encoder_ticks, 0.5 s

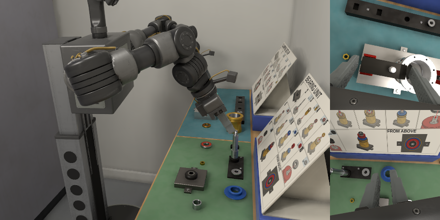R joints 117 65 -99 117 -75 -6 -45, 550 -399 244, 54 8 -84, 14 -99 0, 19. L joints 118 66 -119 126 -62 -15 -41, 506 387 145, 47 -7 -88, -14 -99 0, 90. Torso joints 738. Base. Camera 474 -1168 608, -13 92 -37, 99 13 -4
3378,2787,920,3383,1197,1979,1532,19,3388,2795,697,3484,1338,1882,1579,90,738,0,0,2048

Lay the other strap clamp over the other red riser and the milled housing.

3378,2785,920,3382,1196,1979,1532,19,3468,2802,697,3505,1289,1941,1607,90,737,0,0,2048
